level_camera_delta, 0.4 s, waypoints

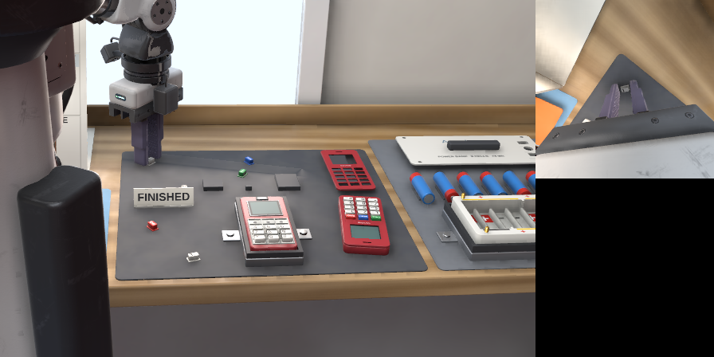R -149 538 1096, 0 100 0, 53 0 85, 20. Base. Camera 554, 2 46 89, 100 -5 0

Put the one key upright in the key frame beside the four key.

R500493500500500500490
